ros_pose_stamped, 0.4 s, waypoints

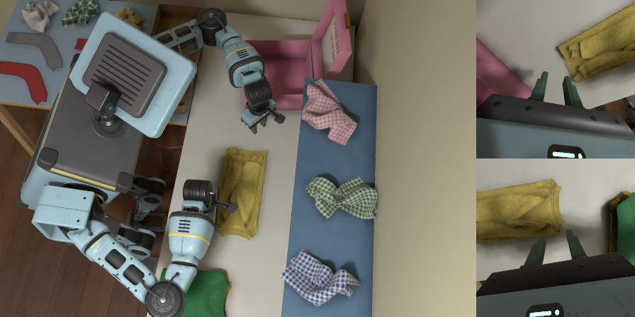R 428 -125 893, 21 1 -98, 7 -100 1, 41. L 521 206 918, 4 0 -100, -67 -75 -3, 30. Base. Camera 578 -639 2399, -7 43 -90, 99 13 -1
right_pose: {position: {x: 0.4280, y: -0.1250, z: 0.8932}, orientation: {x: -0.994, y: -0.037, z: -0.105, w: 0.000}}
right_gripper: {position: 0.0408}
left_pose: {position: {x: 0.5213, y: 0.2064, z: 0.9177}, orientation: {x: -0.934, y: 0.357, z: -0.017, w: 0.008}}
left_gripper: {position: 0.0303}
base: {forward: 0.0000, left: 0.0000, turn_left: 0.000}

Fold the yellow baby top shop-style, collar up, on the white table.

right_pose: {position: {x: 0.4183, y: -0.1304, z: 0.8704}, orientation: {x: -0.981, y: 0.000, z: -0.193, w: 0.001}}
right_gripper: {position: 0.0438}
left_pose: {position: {x: 0.5421, y: 0.0971, z: 0.9117}, orientation: {x: -0.977, y: 0.210, z: -0.032, w: 0.008}}
base: {forward: -0.0001, left: 0.0000, turn_left: 0.000}
